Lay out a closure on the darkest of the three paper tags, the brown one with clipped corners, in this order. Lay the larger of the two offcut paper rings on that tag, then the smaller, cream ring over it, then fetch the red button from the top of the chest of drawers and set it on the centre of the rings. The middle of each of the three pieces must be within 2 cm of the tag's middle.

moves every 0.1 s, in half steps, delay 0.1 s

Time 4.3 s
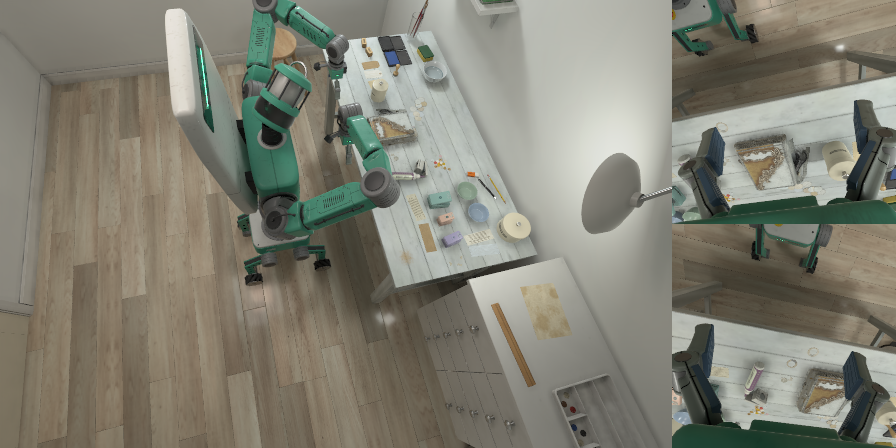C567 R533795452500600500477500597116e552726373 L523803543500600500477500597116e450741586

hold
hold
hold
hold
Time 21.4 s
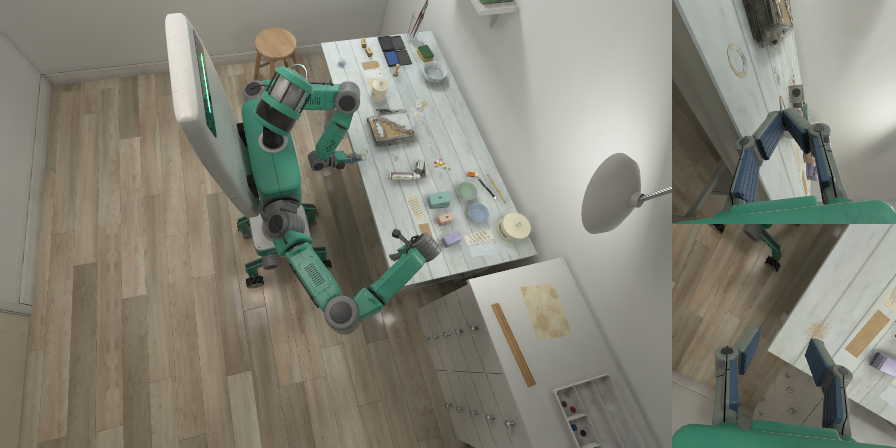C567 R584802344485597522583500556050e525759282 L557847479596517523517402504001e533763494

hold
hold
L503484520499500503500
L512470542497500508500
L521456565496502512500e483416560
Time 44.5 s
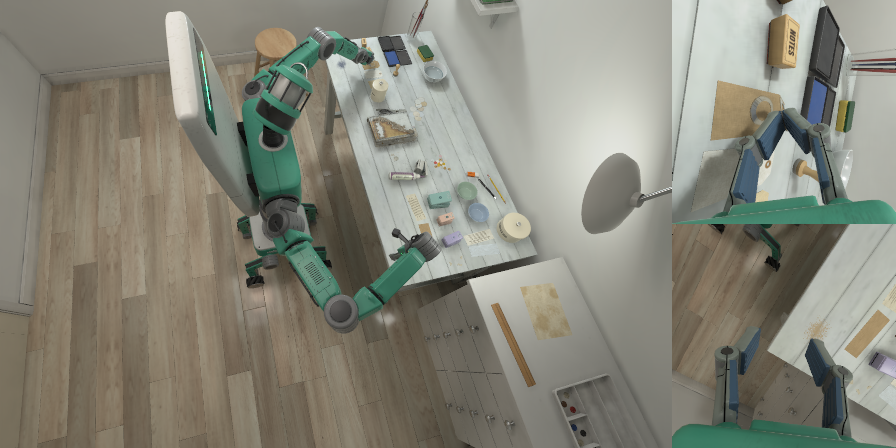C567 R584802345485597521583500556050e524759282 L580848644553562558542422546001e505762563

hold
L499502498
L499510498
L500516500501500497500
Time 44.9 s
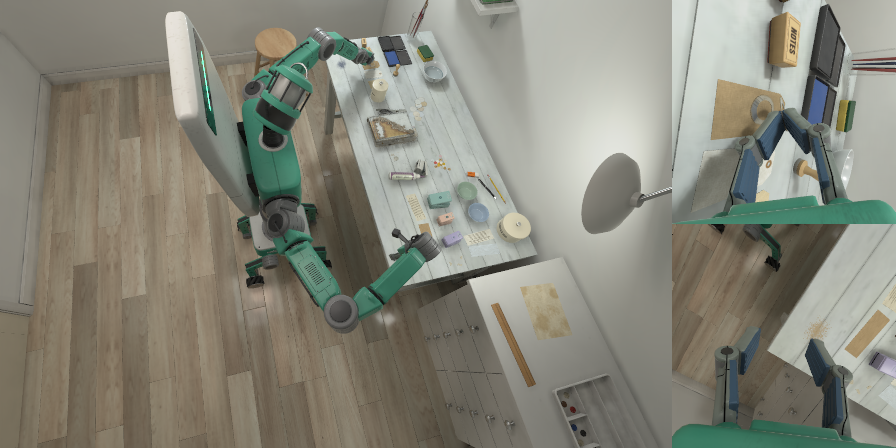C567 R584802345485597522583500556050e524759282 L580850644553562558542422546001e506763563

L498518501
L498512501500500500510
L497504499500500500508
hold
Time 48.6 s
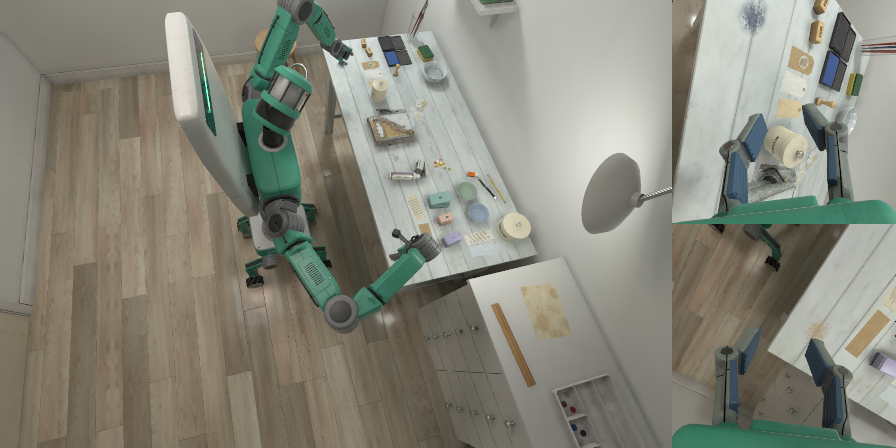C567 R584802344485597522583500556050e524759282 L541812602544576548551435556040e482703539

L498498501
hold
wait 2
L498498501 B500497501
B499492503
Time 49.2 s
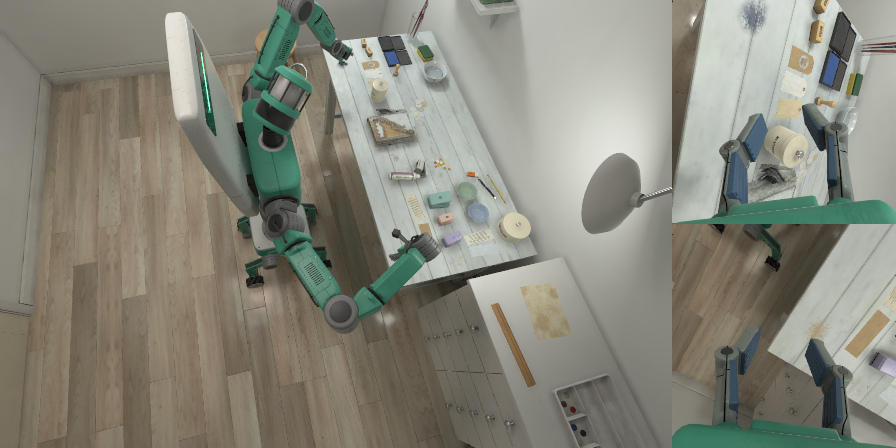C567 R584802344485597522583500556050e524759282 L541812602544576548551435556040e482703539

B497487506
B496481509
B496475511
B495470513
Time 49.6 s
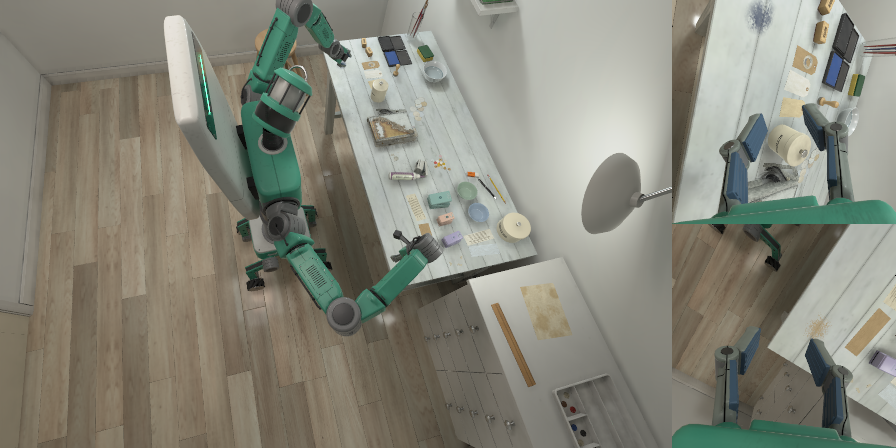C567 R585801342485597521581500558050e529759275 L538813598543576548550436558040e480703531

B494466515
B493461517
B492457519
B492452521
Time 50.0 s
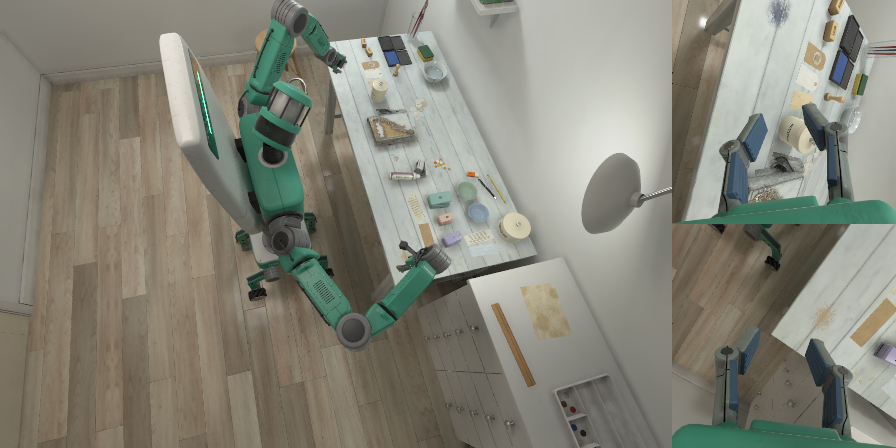C567 R590802333484597520579500561050e535759266 L532813587541576550548435560040e477703520

B491447523
B491443525
B490440527
B490438528
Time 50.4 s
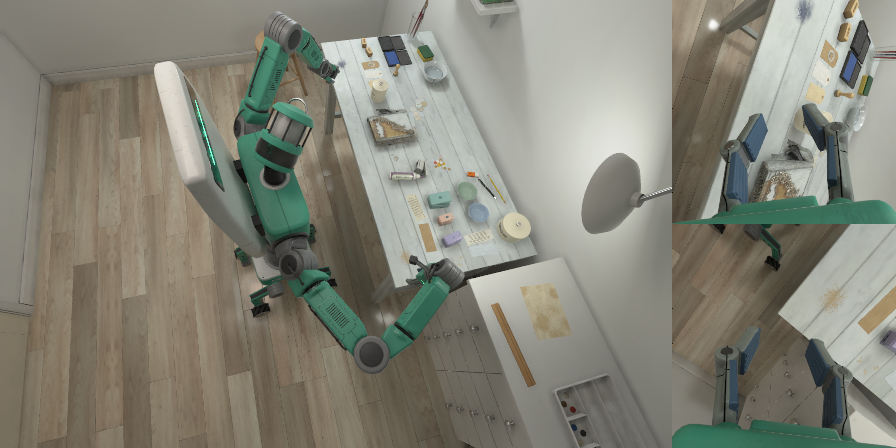C567 R600802318482597519574500567050e552759245 L522813567537576553543435563040e472703492

B489435529
B489432530
B489430530
B489428531
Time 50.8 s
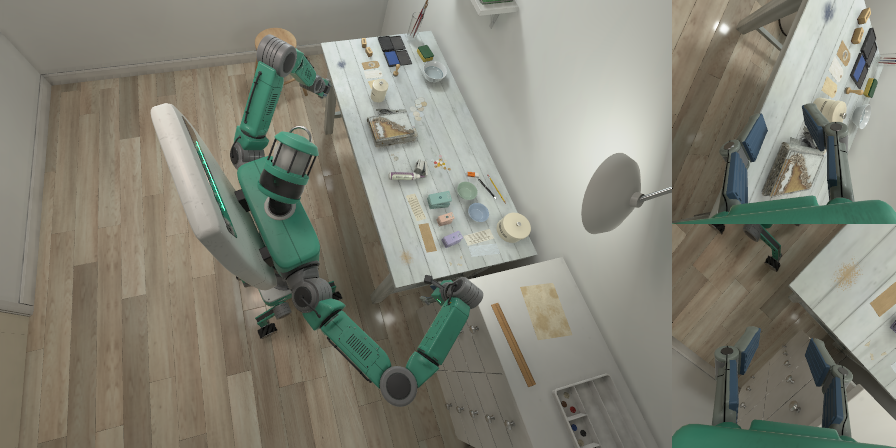C567 R612802302481597517568500574050e571759225 L512813543532576556537435567040e469703465

B488427532
B488426533
B488426533
B488426532
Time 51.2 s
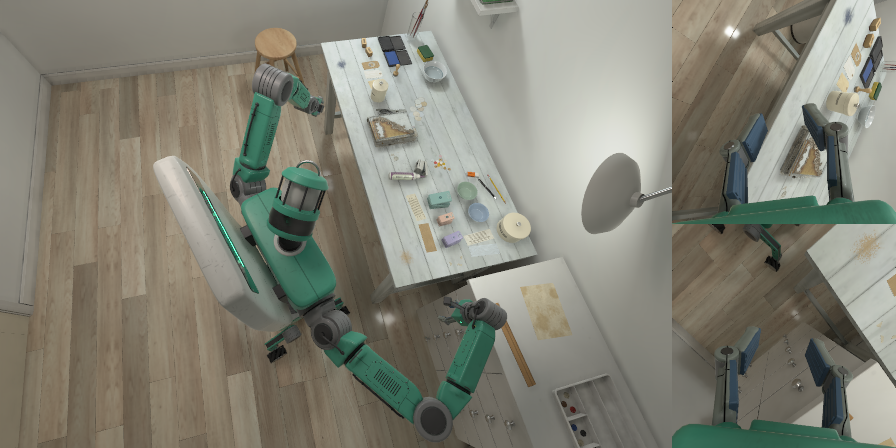C567 R625802288479597516561500579050e588759210 L505812519527576559531435570040e468703442

B489427532
B489428532
B489429531
B489431530
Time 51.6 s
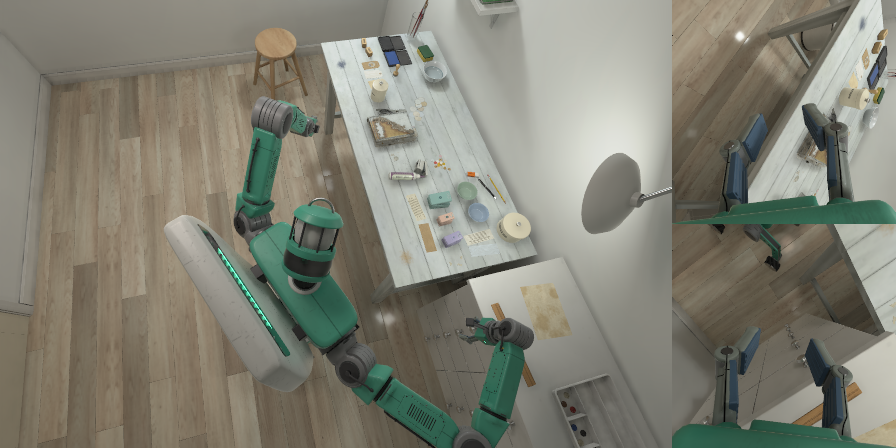C567 R641802273478597514553500585050e612759192 L500812492521576561524435572040e470703411

B489434530
B489436529
B490438527
B491442525
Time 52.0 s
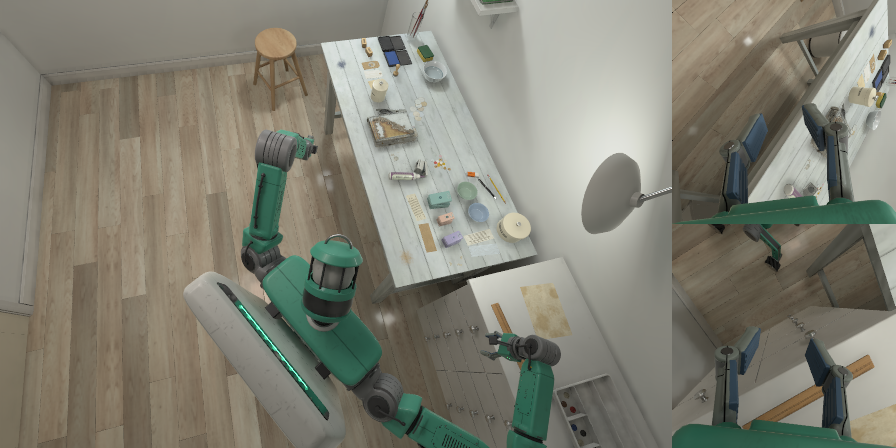C567 R657802261477596512545500589050e636759178 L497812466516576563518435574040e475703383

B491446524
B491450522
B492454520
B493458519
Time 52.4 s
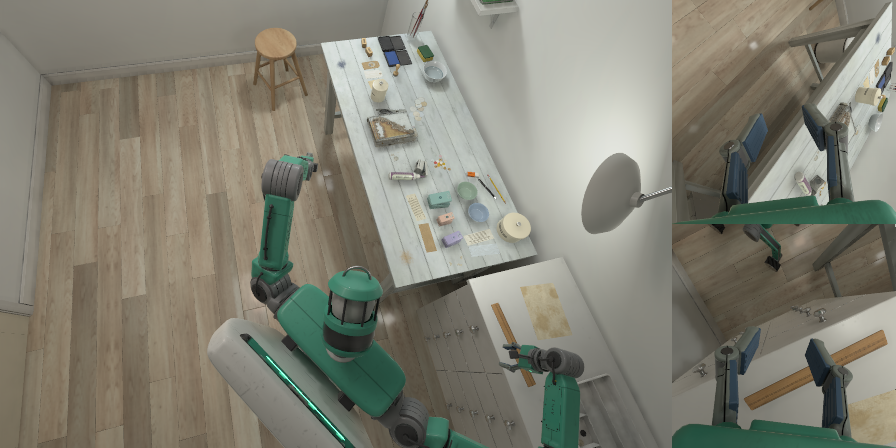C567 R673802251476596510538500593050e660759165 L497812443510576564512435575040e481703356

B494463517
B494468514
B495473512
B496478510
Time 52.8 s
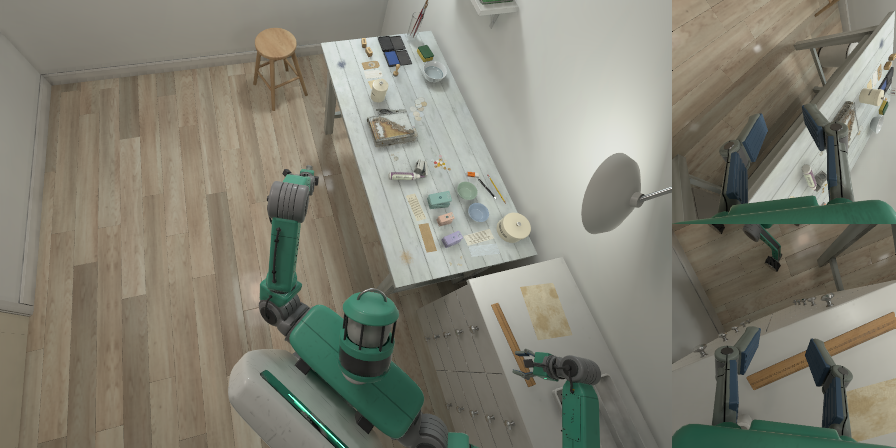C567 R682802247475596509534500594050e670759161 L497812430508576564509435576040e485703345

B497484507
B498489504
hold
hold
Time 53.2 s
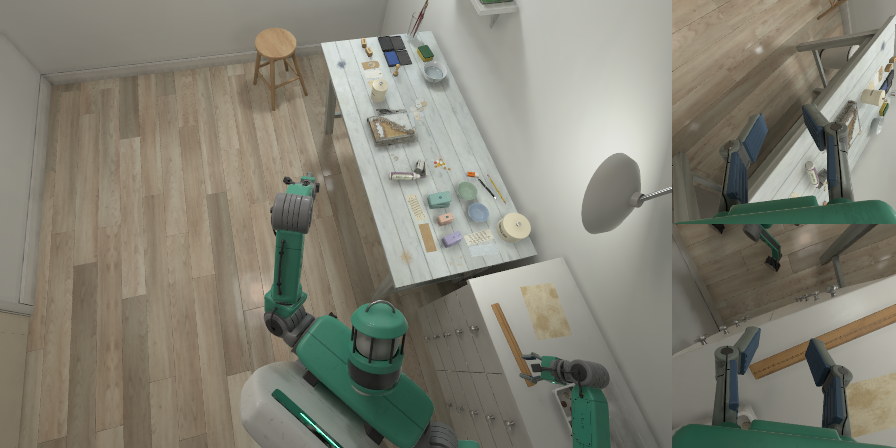C567 R686802244475596508532500595050e677759159 L498812423506576564507435576040e487703338

hold
hold
hold
hold
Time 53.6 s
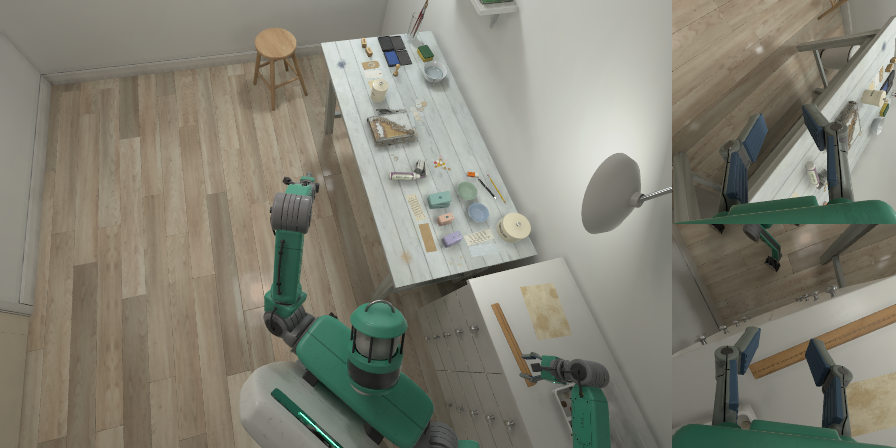C567 R686802245475597508532500595050e677759159 L497813424506576564507435576040e487703339

hold
hold
hold
R510498492500508500500
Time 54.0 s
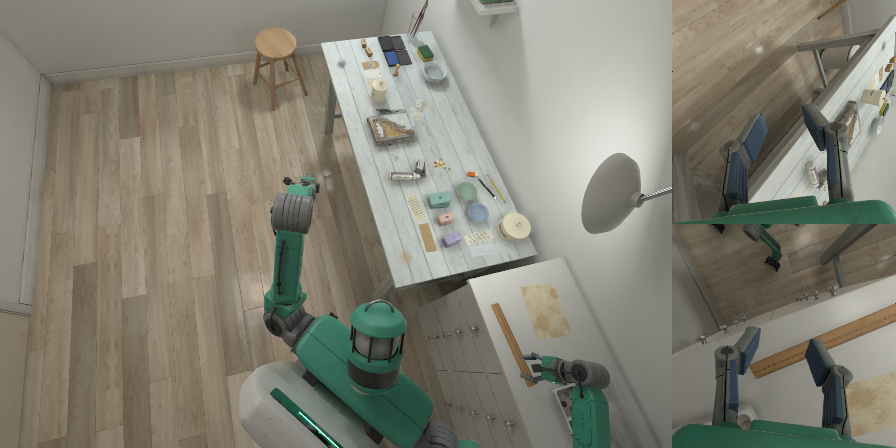C567 R686802244475597508532500595050e677759158 L498812424506576564507435576040e488703338

R525502482501516502504
R540506472503524501500
R551506465503528501507
R556508461503532501500
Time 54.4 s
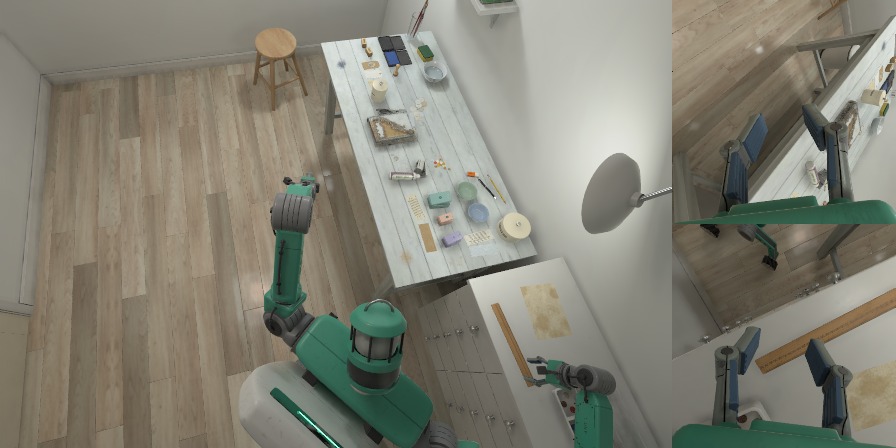C567 R692803241475596512542500591050e676761155 L497812424506576564507435576040e488703338

R558508461503534501504
R558508461503534501500
R558508461501534502503
R560508460501534502500
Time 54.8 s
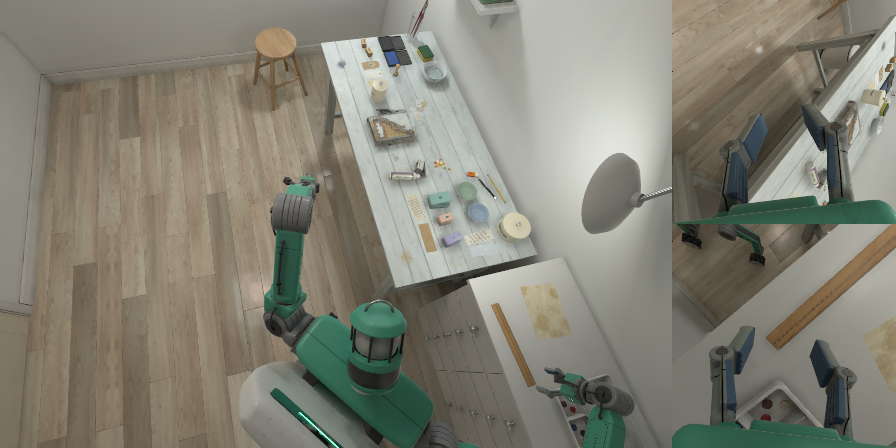C567 R704805232477595520563499578060e674766149 L497812424506576564507435576040e488703338

R560508462503534501503
R558508462503534501500
R556508461503534501503
R549506466502534499500
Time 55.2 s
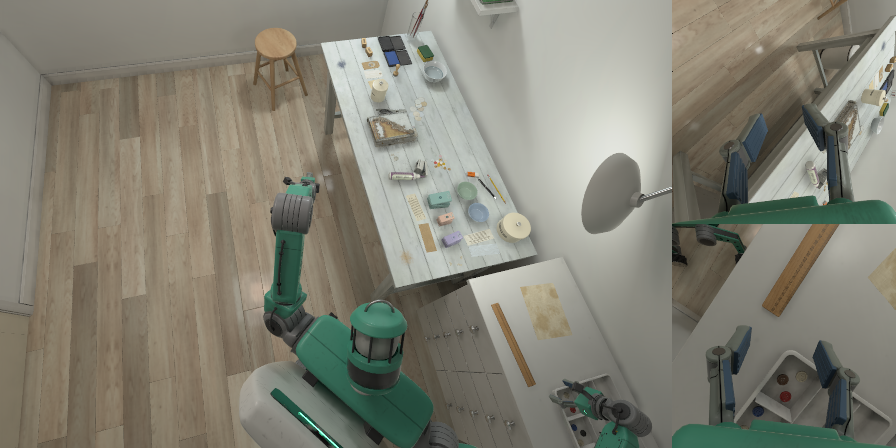C567 R718808224481595526581500559065e672768146 L497812424506576564507435576040e488703338

R542504471502534499500
R534504476501528502500
R532506477501522502500
R539512474500512500500
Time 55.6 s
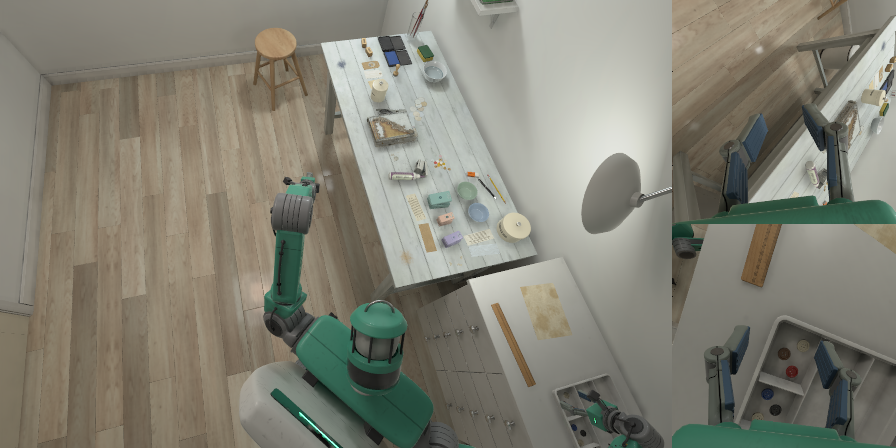C567 R728810217487594532592500538068e671770145 L497812424506576564507435576040e488703338

R548518469
R540520472
R528518478
R513508489
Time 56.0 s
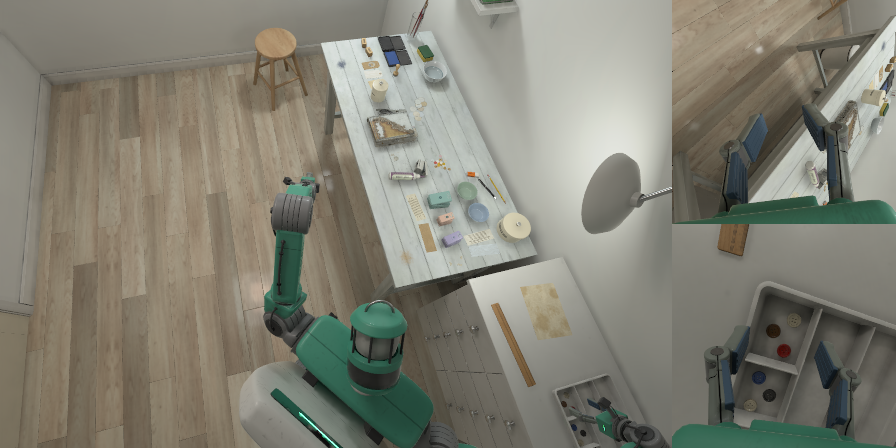C567 R738814211488594532594501533068e673769147 L498812424506576564507435576040e488703338

hold
hold
hold
hold
R500504500502502493464
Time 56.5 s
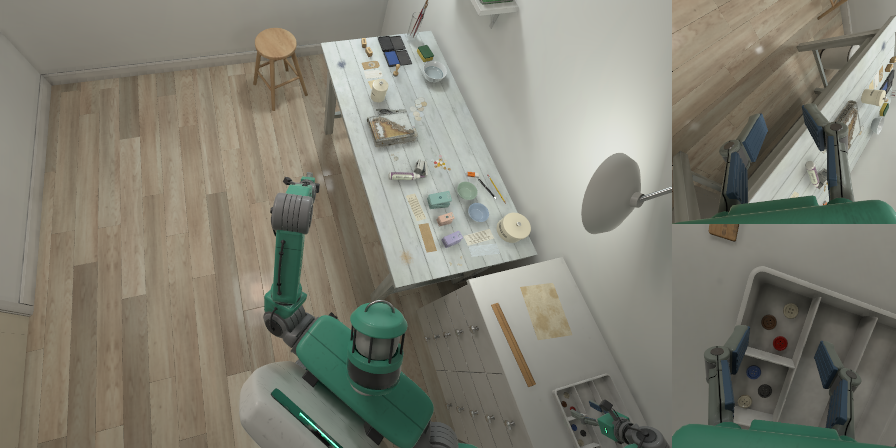C567 R740816210488594532594500534068e673769148 L497812424506576564507435576040e488703338

R503514501504502488460
R504516499504502488460
R504512499505500490460
R500506500
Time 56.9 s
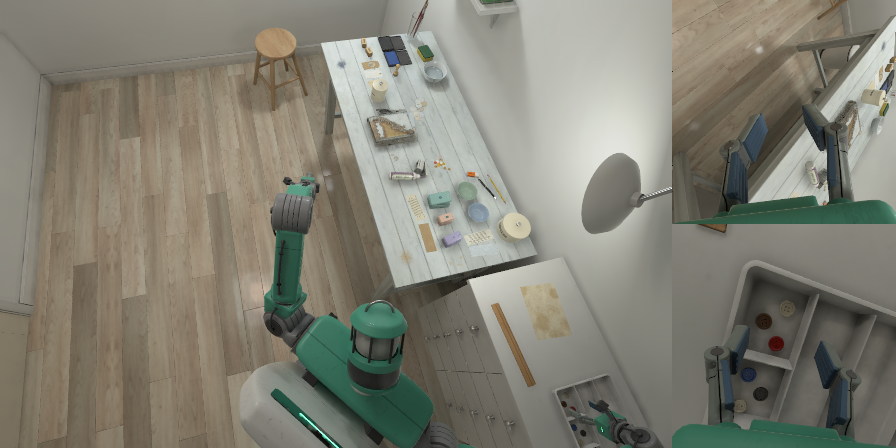C567 R741819210495594534594494532068e672771145 L497812424506576564507435576040e488703338

R498502501501500497500
R498510501
R497522499500500500460
R497526499500500500460
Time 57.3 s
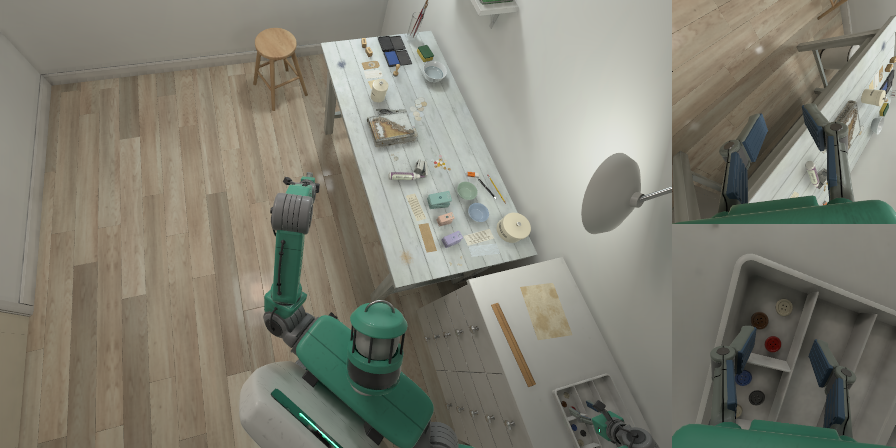C567 R741821210497594535594491532046e671772144 L497812424506576564507435576040e488703338

R496528500500500500473
R496520500
R497520497
hold
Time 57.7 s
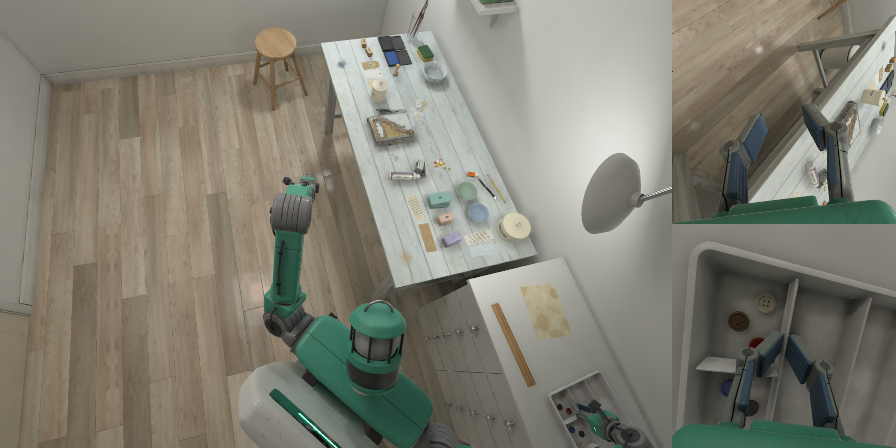C567 R741825210498593536594490532004e671772144 L497812424506576564507435576040e488703338

R497522497499500503517
hold
R497522497498498501500
hold
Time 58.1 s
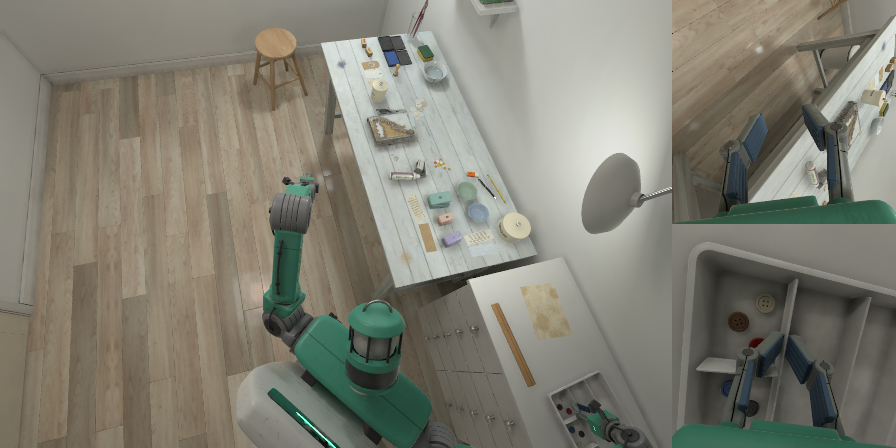C567 R741825210498593536594490531004e671772145 L497813424506576564507435576040e488703338

hold
R497500497
hold
hold
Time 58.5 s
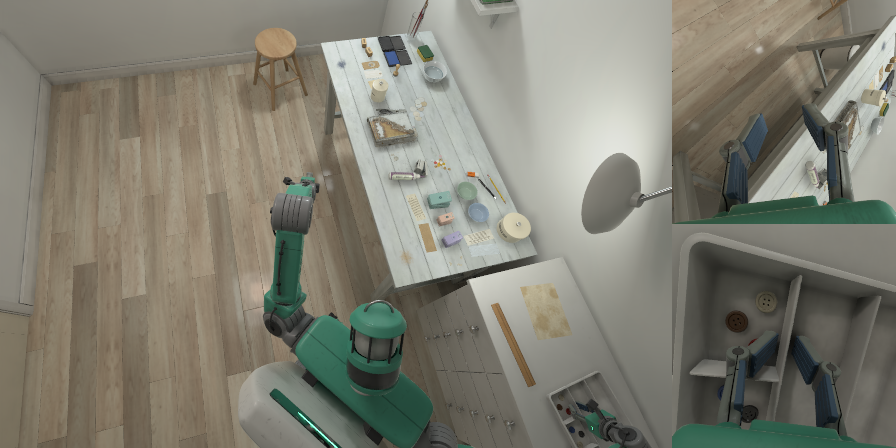C567 R741828210498594535594490532021e671772145 L497812424506576564507435576040e488703338

hold
hold
hold
R497492497
R494484496499500503503
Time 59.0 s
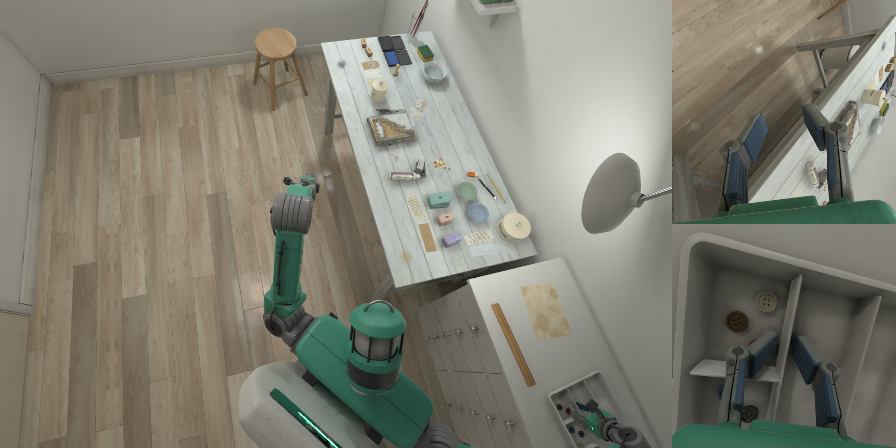C567 R741828210497594535594490532021e671772144 L497812424506576564507435576040e488703338

R492480497498500505500
R488480496497500508506
R486482497497500510500
R486484497497500510500
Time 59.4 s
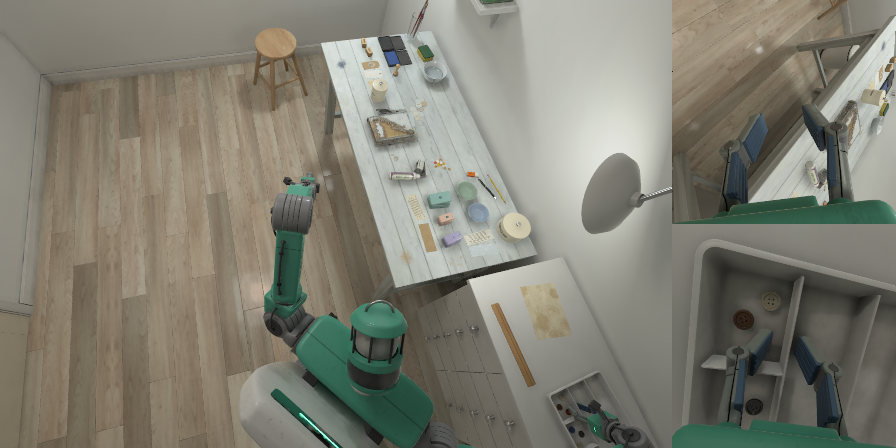C567 R740825209494594534595495532029e672772145 L498812424506576564507435576040e488703338

R490488497
hold
hold
hold
hold
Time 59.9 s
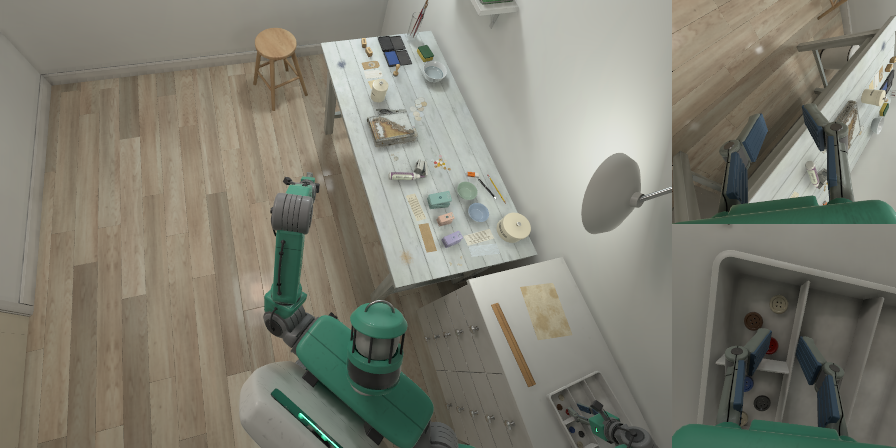C567 R738824209490594533595499532029e672771145 L497812424506576564507435576040e488703338

hold
R497496497
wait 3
R497480499
R496468500
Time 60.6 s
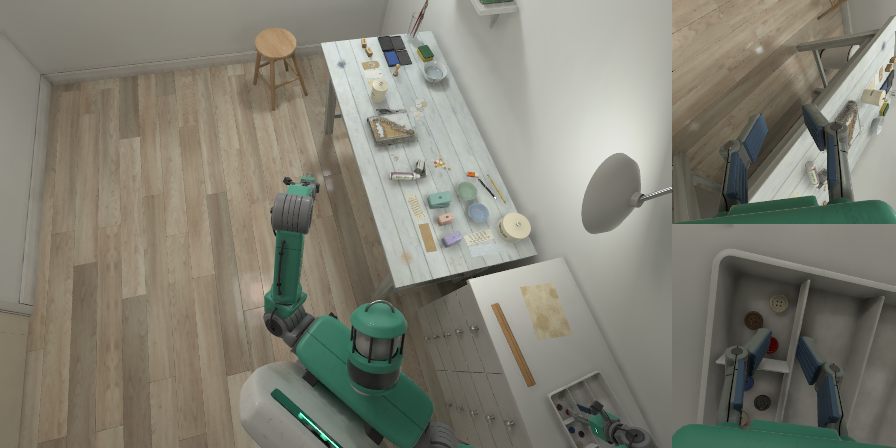C567 R738824209490594533595499532029e672771145 L497812424506576564507435576040e488703338

R494472500501496497500
R491486499502490495500
R490494497502488493500
R488496496502490493471
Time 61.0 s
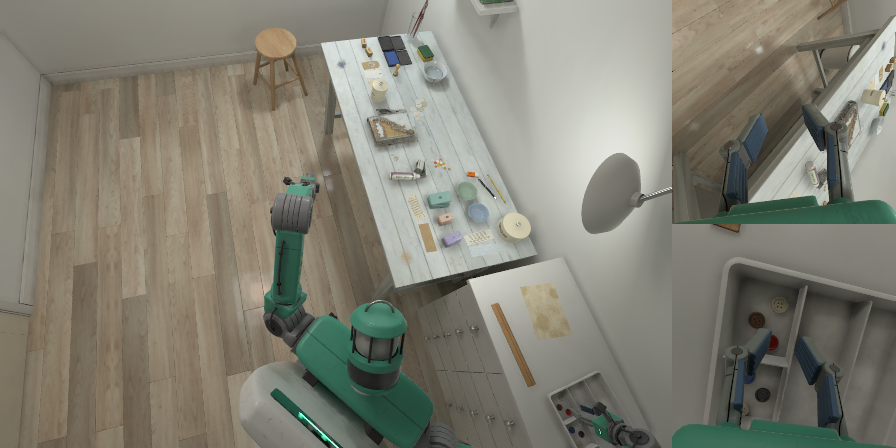C567 R738819208491594533593496536029e671772144 L497812424506576564507435576040e488703338

R488496496502490495500
R490496497502492495500
R494494500503496497500
R496496500502498499500
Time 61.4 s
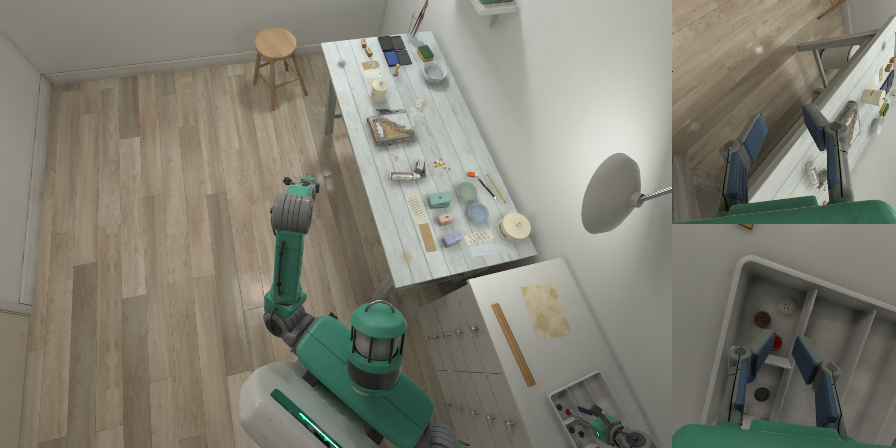C567 R736819208492594534590492542011e670773142 L497812424506576564507435576040e488703338

R497496499
hold
hold
hold
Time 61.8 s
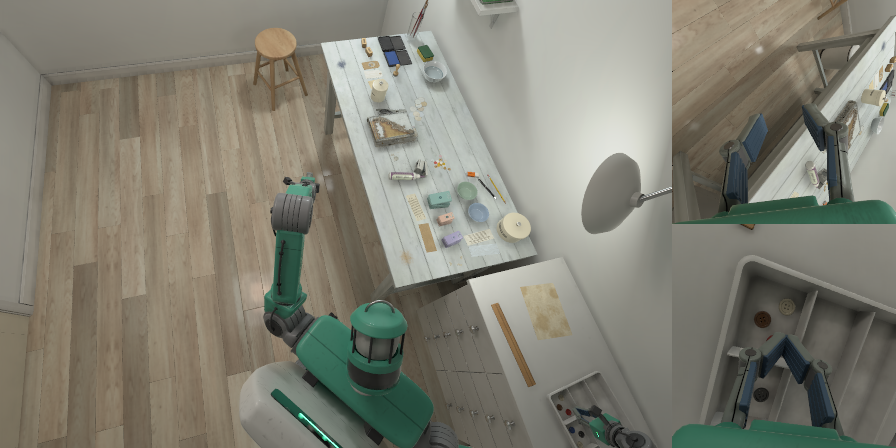C567 R736819208492594534590492543000e670773142 L497812424506576564507435576040e488703338

R496510500
R496526500499500498500
R497532499
R497528499
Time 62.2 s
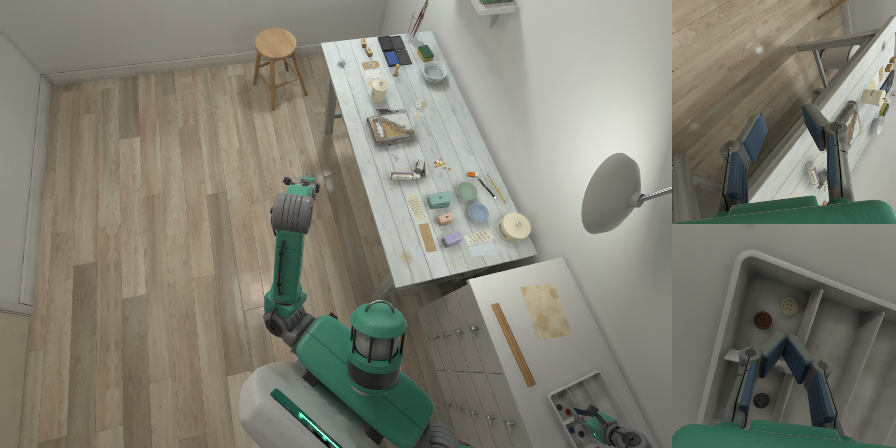C567 R736823208493594534590491543000e669774141 L497812424506576564507435576040e488703338

R498520501
R496512501
R497504499
R497502497500500500523
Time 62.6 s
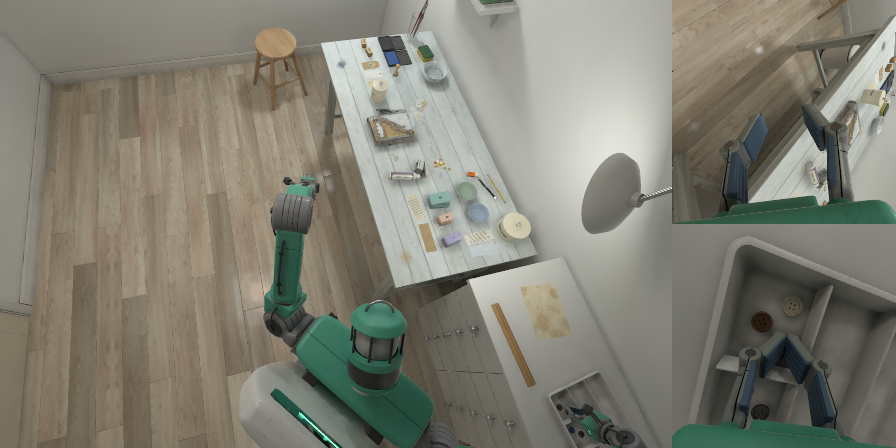C567 R736828208493594534590491543000e670774141 L497812424506576564507435576040e488703338

hold
hold
hold
hold
R497502499
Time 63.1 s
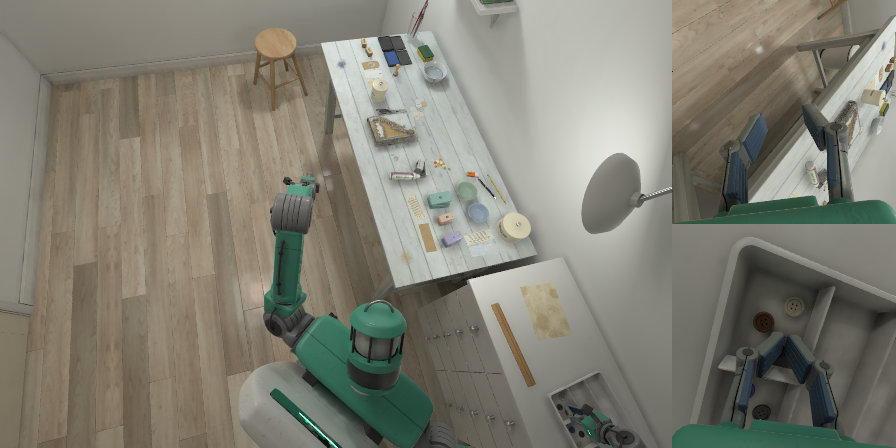C567 R736828208493594534590491543013e669774141 L497812424506576564507435576040e488703338

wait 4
R497500499
R497494499
R495486498498500501503
R492482495498500505500
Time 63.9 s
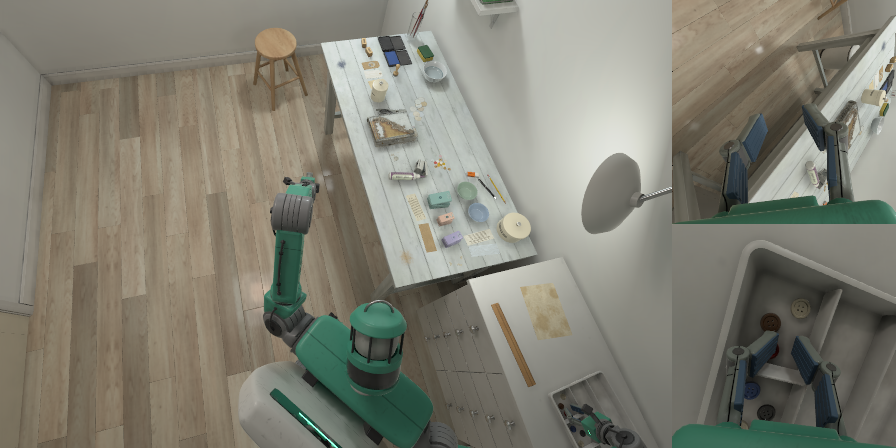C567 R736827208493594534590491543021e669774141 L497812424506576564507435576040e488703338

R487480494497500508506
R485482495495500510500
R487484494495500508500
R492490497498500505500
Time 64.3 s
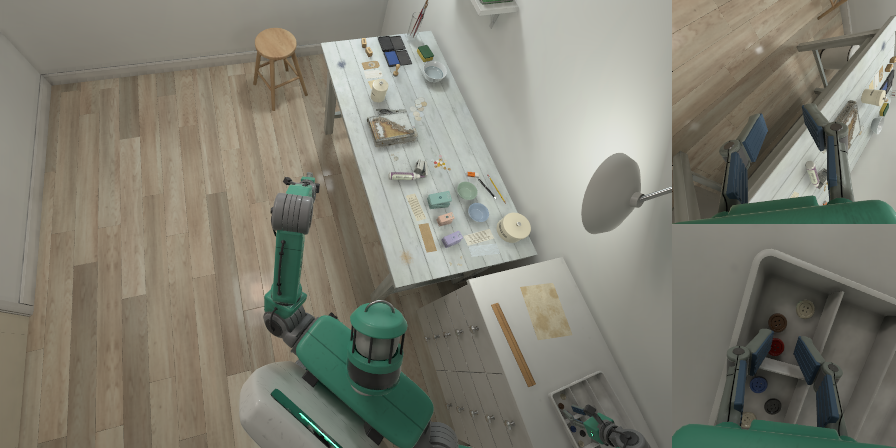C567 R734825207488594532590497543029e670774142 L497812424506576564507435576040e488703338

R495494498
R496496500
hold
hold
hold
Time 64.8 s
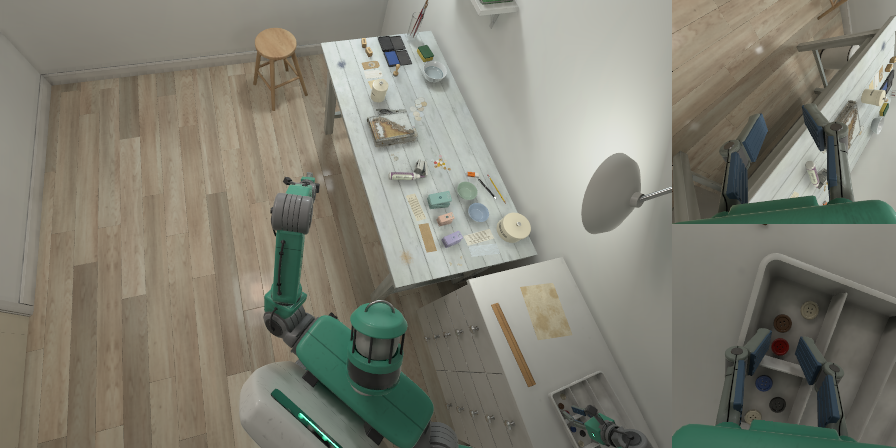C567 R733824206486594531590500543029e670773142 L497812424506576564507435576040e488703338

R497500499497504499500
R497506499497506499500
R496508500497508499500
R495508498495508498500
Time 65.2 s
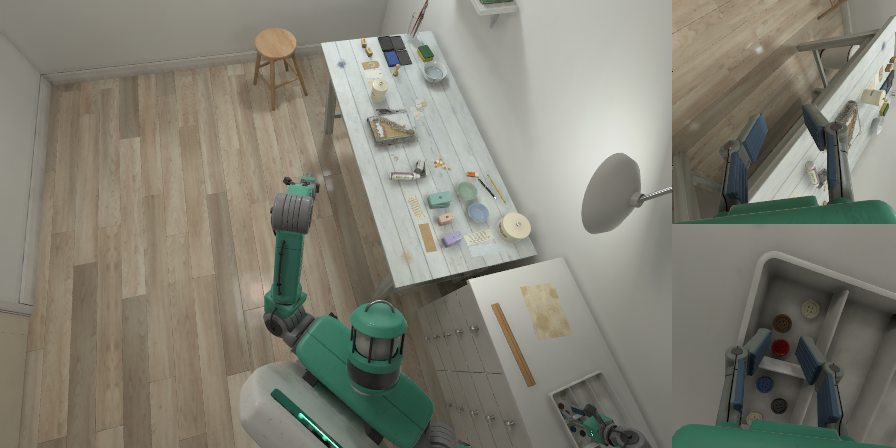C567 R733825206487594530592500540029e670773142 L497812424506576564507435576040e488703338

R495508498
R497508499499504498500
R497510499500502500500
R497510499
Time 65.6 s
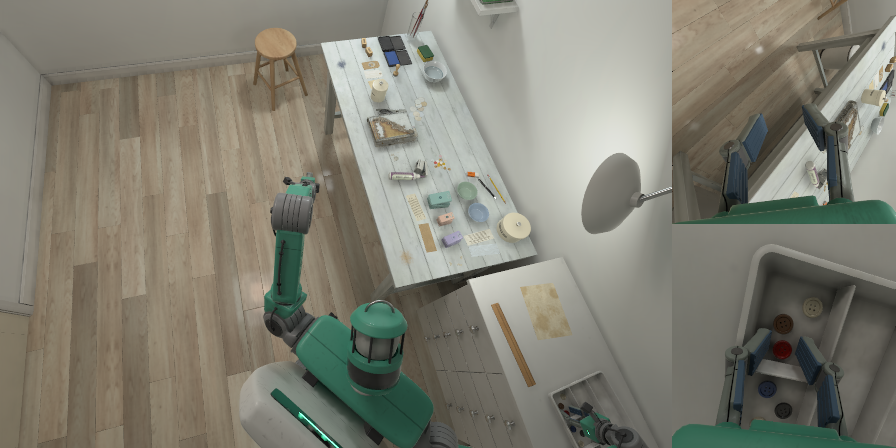C567 R733828206489595529593500536029e669774141 L497812424506576564507435576040e488703338

R497506499
hold
hold
R497504499500500500490
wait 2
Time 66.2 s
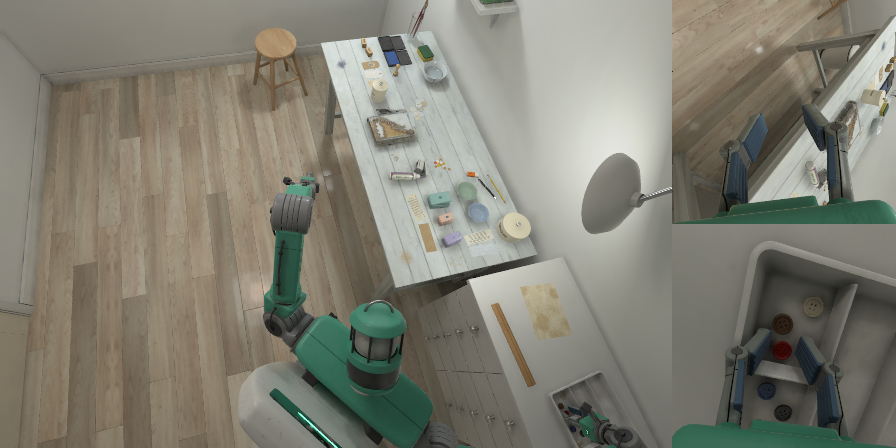C567 R733828206489595529593500537029e670774142 L497812424506576564507435576040e488703338

hold
hold
R497506499500500500494
hold
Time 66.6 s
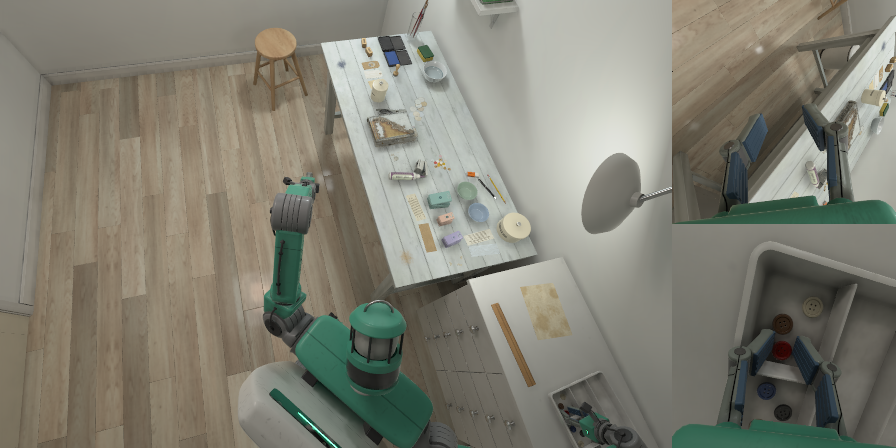C567 R733828206489595529593500537022e670774142 L497812424506576564507435576040e488703338

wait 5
R497500499
R497490499
R497476499
R496460500
